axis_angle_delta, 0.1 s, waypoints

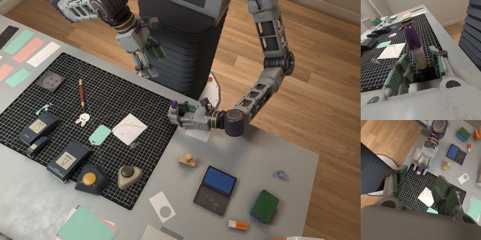R 490 85 276, -10 51 -85, 98 20 1, 70. L 479 182 42, 3 -92 -38, -100 -3 2, 49. Camera 1008 352 929, -49 -14 -86, -42 90 9

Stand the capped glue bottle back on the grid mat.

right position: 0.0 0.0 0.0; rotation: 0.34 0.93 0.11 0.1
left position: 0.0 0.6 0.1; rotation: 0.99 -0.01 0.12 0.7
